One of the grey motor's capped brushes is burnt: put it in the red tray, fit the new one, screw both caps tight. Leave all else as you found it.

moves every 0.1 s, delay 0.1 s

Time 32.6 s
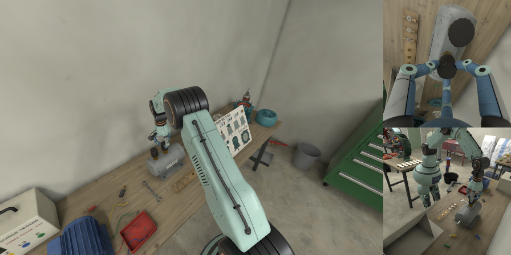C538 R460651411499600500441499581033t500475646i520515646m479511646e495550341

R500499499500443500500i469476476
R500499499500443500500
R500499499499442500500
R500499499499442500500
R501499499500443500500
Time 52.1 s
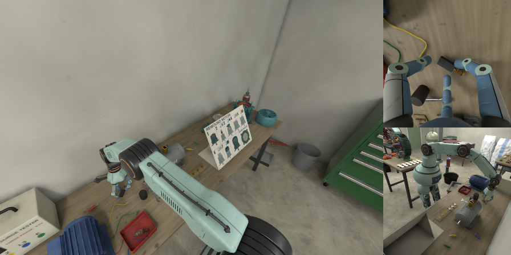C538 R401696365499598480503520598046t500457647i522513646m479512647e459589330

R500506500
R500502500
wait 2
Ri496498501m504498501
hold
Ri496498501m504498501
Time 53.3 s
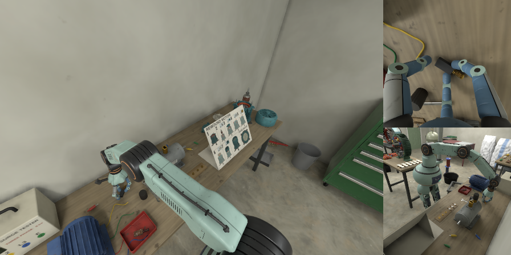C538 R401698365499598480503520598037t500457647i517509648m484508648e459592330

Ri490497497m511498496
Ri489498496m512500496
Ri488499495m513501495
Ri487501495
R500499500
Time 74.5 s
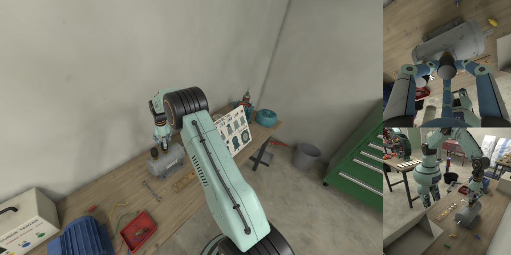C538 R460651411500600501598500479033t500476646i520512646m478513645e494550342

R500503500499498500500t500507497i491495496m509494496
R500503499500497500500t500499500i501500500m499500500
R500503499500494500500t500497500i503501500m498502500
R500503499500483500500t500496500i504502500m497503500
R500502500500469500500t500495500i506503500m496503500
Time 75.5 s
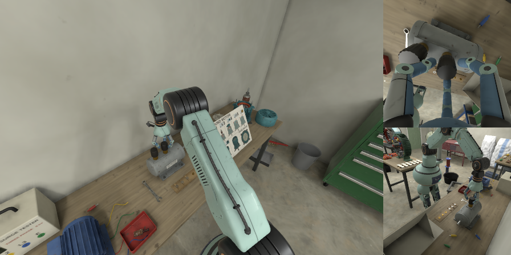C538 R460652411500600500577500564049t500467647i528516646m472516647e494550341

R500500499499441500500
R500500500500442500500
R500500500500441500500
R500500500500441500500
R500500500499442500500
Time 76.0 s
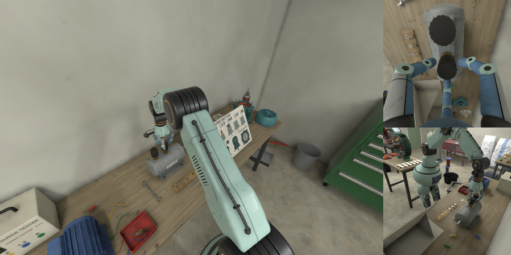C538 R460652411500600500476500597049t500467647i528516646m472516647e494550341

R500499500499442500500
R500500500500441500500
R500500500500442500500
R500500499500441500500
R500500499499441500500i500500501
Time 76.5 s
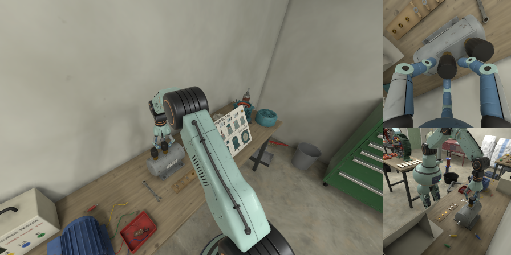C538 R460651411500600500403500523049t500467647i528517646m472516647e494550341

R500499500499442500500
R500500500500441500500
R500500500500441501500
R500500500500441501500
R500500500500444500500
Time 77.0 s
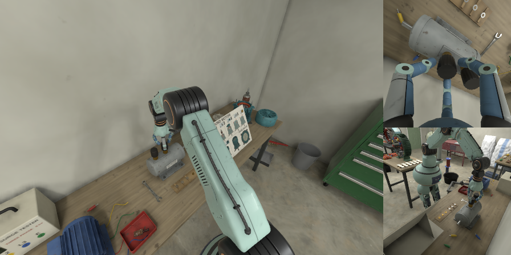C538 R460651411500600500437500422049t500467647i528517647m472516647e494550341

R500500500500455500500
R500500500500469500500
R500500500500484500500
hold
hold
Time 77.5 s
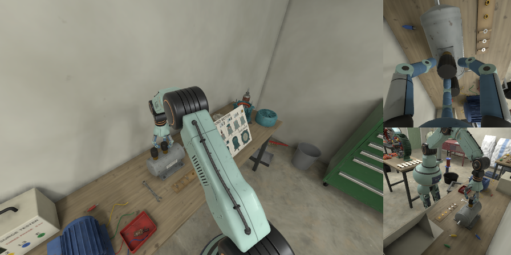C538 R460651411500600500504500400049t500467647i528517647m472516647e494550341

R500500500500501500500t500506500i495497500m504497500
R500500500500502500500
R500500500500503500500t500506500i495497500m504497500
R500500500500503500500t500506500i495497500m505498500
R500500500500503500500t500501500i498498500m505498500
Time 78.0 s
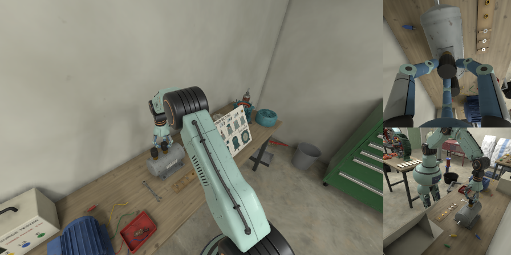C538 R460651411500600500501500400039t500473647i524514647m476514647e494550341

R500500499500506500500t500502499i498499499m501500500
R500500499500516500500t500513495i485491493m513492494
R501500500500529500500t500524489i472485484m525485485
R501500500500543500500t500531483i464480475m533480476
R500500500500553500500t500527486i468482479m531482480
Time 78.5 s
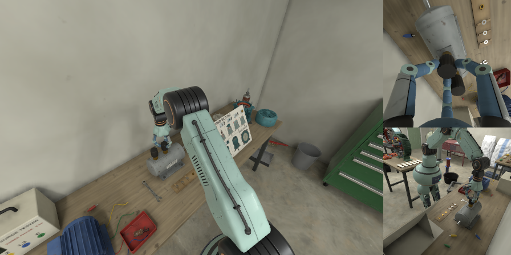C538 R460651411500600500475500403034t500475647i522512647m478513646e495550341

R500499499500557499500t500522490i473484484m526485485
R500499499500559499500t500525488i470483481m529483482
R500500499500559500500t500527486i467481478m532481479
R500499499500559500500t500529485i466480476m533480477
R500499499500559500500
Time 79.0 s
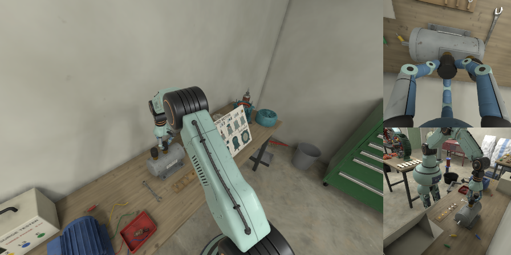C538 R460651411500600500404500473033t500475646i521513646m478512646e495550341

R500499500500559500500
R500499500500559499500
R500499499500559499500
R500499499501559500500
R500499500501559500500
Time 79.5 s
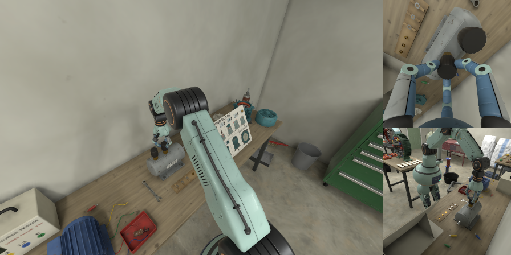C538 R460651411500600500433500574033t500476646i521512646m478512646e494550341

R500499500500559500500
R500499500500559500500
R500499500500559500500
R500499499500559500500
R500499499500559500500
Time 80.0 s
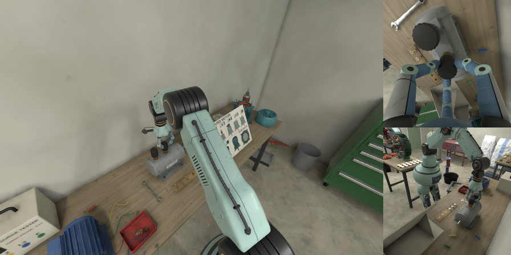C538 R460652411500600500537500593033t500476646i522512646m478512646e494550341

R500499500500558500500
R500499500500558499500
R500499499500556499500
R501499499500545500500t500528485i465481476
R501499499500531500500
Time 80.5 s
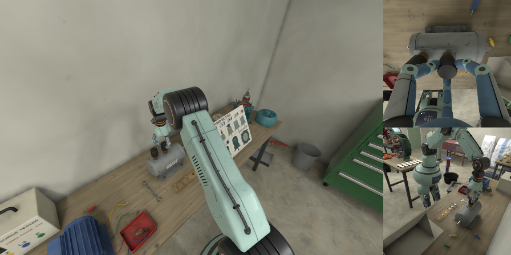C538 R460652411500600500600500509033t500476646i522512646m479512646e494550341

R500499499500517500500
hold
hold
R500499499500498500500t500522490i472485484m526484484
R501499499500497500500t500508497i490495496m510494496
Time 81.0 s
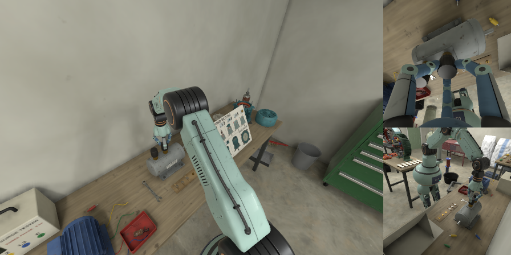C538 R460652411500600500598500479033t500476646i522512646m478512646e494550341

R501499499500496500500t500499500i501500500m499501500
R500499499500494500500t500497500i503501500m498502500
R500500499500483500500t500496500i504502500m496503500
R500500500500469500500t500494500i505503500m495504500
R500500500499455500500m496503500
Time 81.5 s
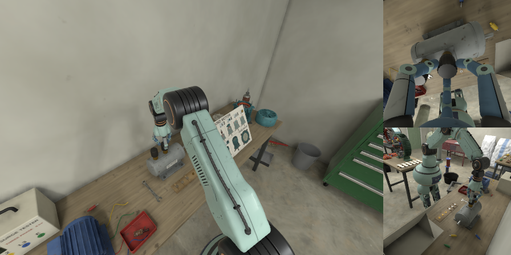C538 R460651411500600500600500493040t500472647i525514647m476514646e494550341

R500500500499446500500i502501500m498501500
R500500500500442500500
R500500500500441500500
R500500500500442500500
R500500500499442501500
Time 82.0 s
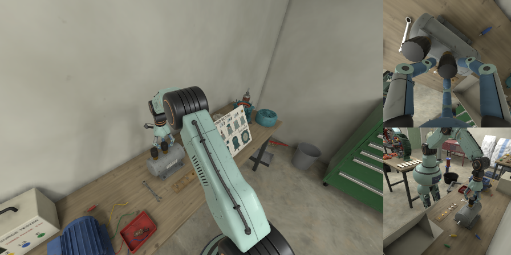C538 R460651411500600500560500580049t500467647i528516647m472516646e494550341

R500500500499442501500
R500500500500441500500
R500500500500441500500
R500500500500442500500
R500500501500442500500
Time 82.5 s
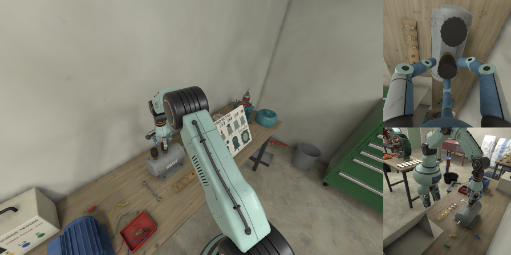C538 R460651411500600500456500590049t500467647i528516647m472516646e494550341

R500500500500441500500
R500500500499441500500
R500500500499441500500
R500501500500441500500
R500500500500441501500
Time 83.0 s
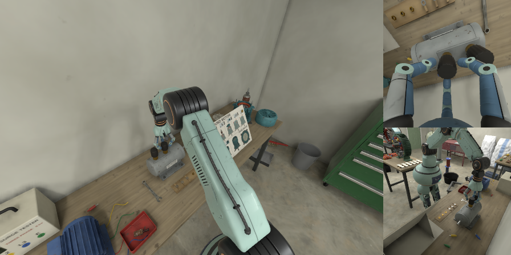C538 R460651411500600500400500500049t500467647i528516647m472516646e494550341

R500500500500441500500
R500500500500442500500
R500500500500441500500
R500500500500444500500
R500500500500455500500
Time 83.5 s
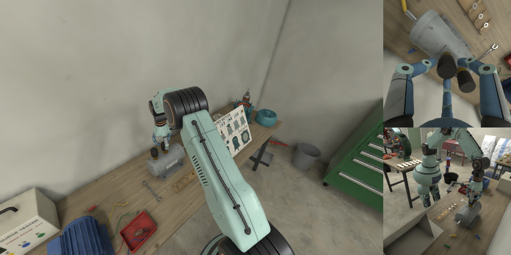C538 R460651411500600500456500410049t500467647i528516647m472516646e494550341

R500500500500469500500
R500500500500484500500
hold
hold
Rt500506500i495497500m504498500
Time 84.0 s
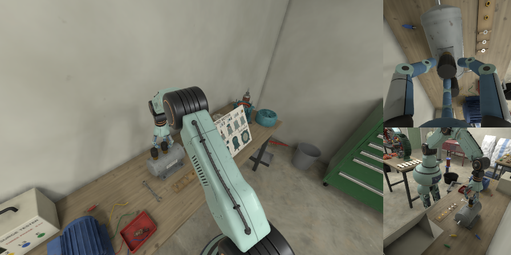C538 R460651411500600500504500400049t500467647i528516647m472516646e494550341

R500500500500502500500
R500500500500503500500t500506500i495497500m504498500
R500500500500503500500t500506500i495497500m504498500
R500500500500503500500t500501500i495497500m504498500
R500500500500506500500t500500499i500500499m504498500
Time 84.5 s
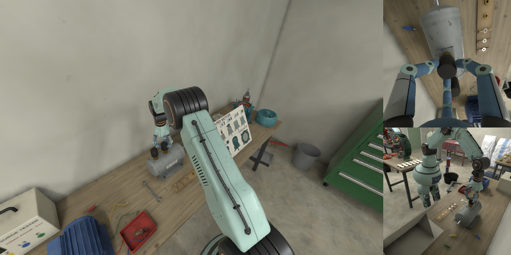C538 R460651411500600500500500400038t500473647i523513647m477514647e494550341

R500500500500516500500t500512495i486492493m512492494
R500500500500529500500t500524490i473485485m524485486
R500500500500543500500t500525489i471485483m526484484
R500500500500554500500t500522490i474486485m523485486
R500500500500557500500t500523489i473485484m525483484
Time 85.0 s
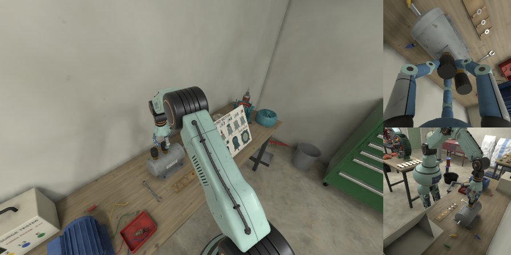C538 R460652411500600500449500414034t500475646i521512646m479514646e494550341

R500499500500558500500t500525488i470483482m528481482
R500499500500559500500t500528486i467482478m530479479
R500500500500559500500t500529485i466481477m532479477
R500499500500558500500
R500499500500559499500m532478477
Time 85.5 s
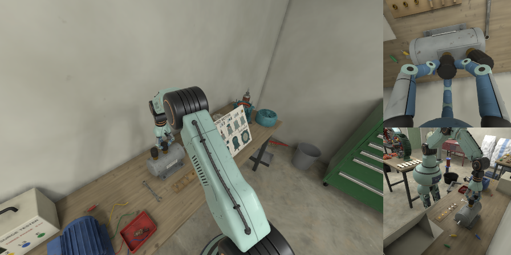C538 R460652411500600500400500507033t500475646i521512646m479514646e495550341

R500499500500559499500
R500499500500558500500
R501499500501558500500
R501499500501558500500
R501499500500558500500
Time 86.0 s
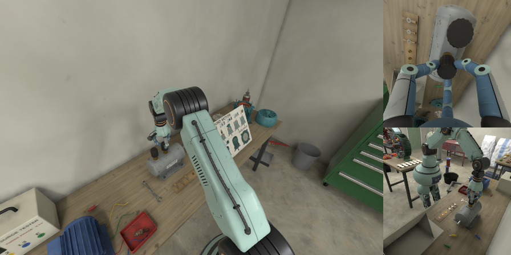C538 R460652411500600500462500592033t500476646i521512646m479514646e494550341

R501499499500559500500
R501499499500558500500
R501499499500558500500
R501499499500559499500
R501499499500558499500i466482477m531477477
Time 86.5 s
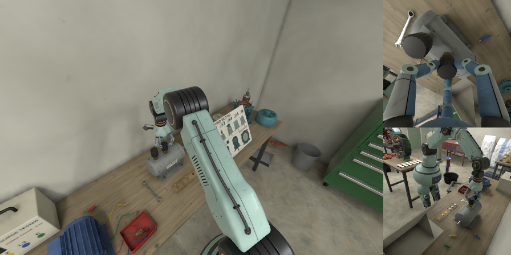C538 R460652411500600500566500575033t500475646i521512646m479514646e495550341

R501499499500559500500
R500499499500557500500
R500499499500545499500
R500499498500532499500
R500499498500516500500
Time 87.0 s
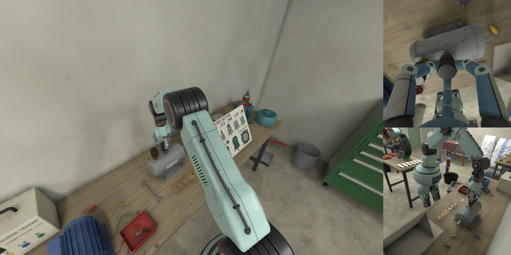C538 R460652411500600500599500488033t500475646i520512646m478513646e494550341

R500499499500505500500
hold
hold
R500499498500498500500t500522490i474485485m525482484
R500499498500497500500t500508497i490495496m509493496
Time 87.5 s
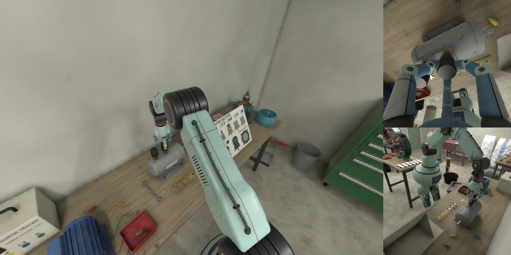C538 R460652411500600500598500479033t500475646i520512646m478513646e494550341

R500499499500496500500t500499500i501500500m499501500
R500500499500494500500t500497500i502501500m498502500
R500500499499483500500t500496500i504502500m496502500
R500500499499469500500t500494500i506503500m495503500
R500500500500455500500i506503500m496502500
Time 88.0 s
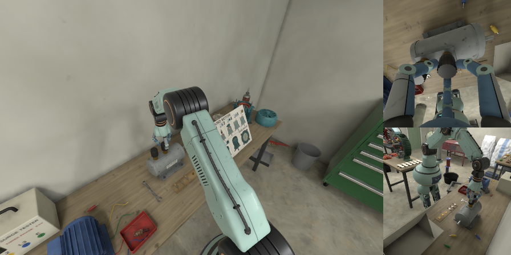C538 R460652411500600500600500499042t500471647i524515647m475515646e494550341

R500500500500445500500t500498500i504501500m498501500
R500500500500442500500i501500500
R500500500500441500500
R500500500500442500500
R500500500499441500500
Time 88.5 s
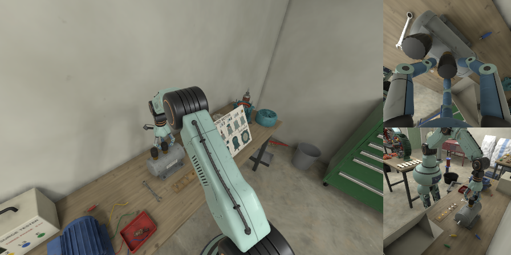C538 R460652411500600501551499586049t500468647i528516647m472517646e494550341

R500500500499441500500
R500500500499442501500
R500500500500442501500
R500500500500442500500
R500500500500442500500
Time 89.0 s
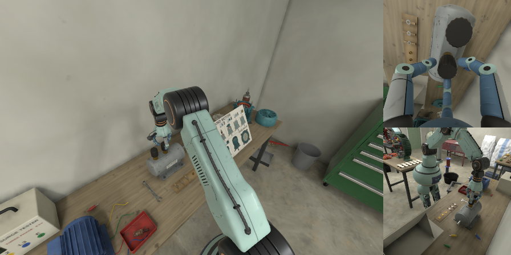C538 R460652411500600500446500584049t500468647i528516647m472517646e495550341

R500500500500441500500
R500500500500442500500
R500500500500441500500
R500501500500442500500
R500500500500441500500
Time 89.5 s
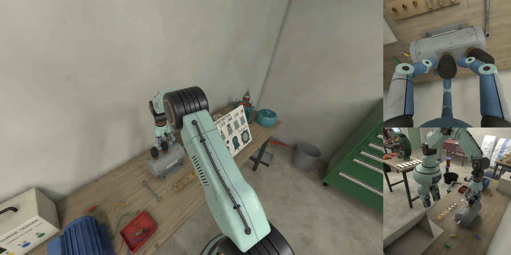C538 R460652411500600500401500489049t500468647i528516647m472517646e495550341

R500500500500441500500
R500500500500441500500
R500500500500441500500
R500500500500444500500
R500500500500455500500
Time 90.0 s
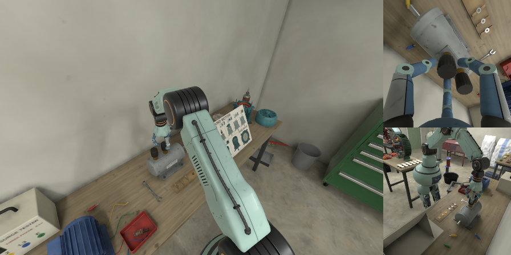C538 R460652411500600500465500406049t500468647i528516647m472517646e495550341

R500500500500468500500
R500500500500484500500
R500500500500495500500
hold
hold
